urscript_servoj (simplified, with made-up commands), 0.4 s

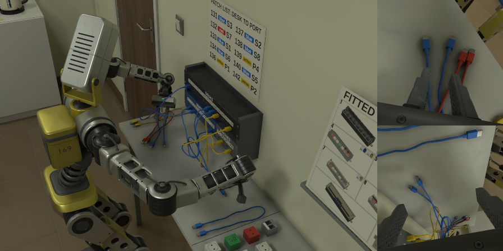R joints 89 80 -89 86 -58 85 96, 414 -389 186, 1 53 -85, -100 3 0, 100. L joints 81 47 -103 65 -47 88 -118, 439 248 76, -42 -54 -73, -78 62 0, 28. Torso joints 375. Base. Camera -209 -1341 1245, 37 73 -57, 89 -45 0
right: servoj([1.5454, 1.3937, -1.5610, 1.5076, -1.0201, 1.4828, 1.6820])
right: rq_move(22)
left: servoj([1.4098, 0.8161, -1.8005, 1.1348, -0.8262, 1.5304, -2.0655])
left: rq_move(191)
set_torso([0.375])
set_base([0.000, 0.000, 0.0000])

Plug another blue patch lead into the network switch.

right: servoj([1.5487, 1.3937, -1.5591, 1.5076, -1.0197, 1.4873, 1.6846])
left: servoj([1.3105, 0.7883, -1.8084, 1.1762, -0.7051, 1.3850, -2.0241])
set_torso([0.374])
set_base([0.000, 0.000, -0.0002])
